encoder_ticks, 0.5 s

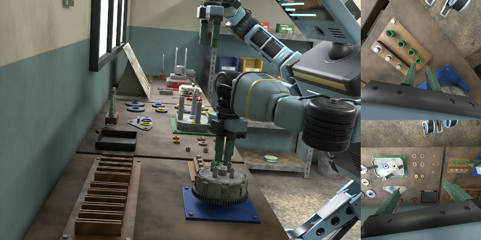R joints 169 49 -97 93 -59 114 -131, 458 -295 362, 0 0 -100, 0 100 0, 110. L joints 121 21 -83 98 87 -96 96, 506 52 67, 1 0 -100, -33 94 0, 26. Torso joints 289. Base. Camera 946 1064 434, -28 -93 -24, -96 27 8
3966,2606,945,3102,1382,3350,555,110,3420,2285,1100,3161,3034,960,3139,26,289,0,0,2048

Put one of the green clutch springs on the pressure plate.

3966,2606,945,3102,1382,3350,555,110,3409,2277,1095,3161,3023,967,3180,26,289,0,0,2048
